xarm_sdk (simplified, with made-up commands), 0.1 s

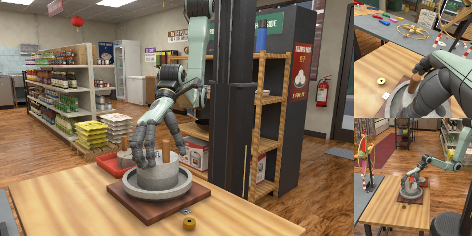R 446 430 132, -11 35 -93, 94 34 1, 106, tips 20 -4 149, 27 117 150, 5 125 150, -16 121 145. Camera 712 1005 371, -45 -87 -21, -89 46 0
arm.set_servo_cartesian([445.7, 429.5, 132.4, 179.1, -21.6, 110.0])
arm.set_gripper_position(780)
arm.move_thumb(19.7, -3.6, 148.9)
arm.move_index(27.1, 117.1, 149.9)
arm.move_middle(5.1, 125.4, 149.6)
arm.move_ring(-16.2, 121.1, 145.4)

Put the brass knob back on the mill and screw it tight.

arm.set_servo_cartesian([445.7, 477.1, 110.5, 178.7, -14.1, 115.7])
arm.set_gripper_position(783)
arm.move_thumb(19.7, -5.7, 148.6)
arm.move_index(27.1, 109.1, 149.9)
arm.move_middle(5.1, 127.0, 149.5)
arm.move_ring(-16.2, 124.1, 145.7)
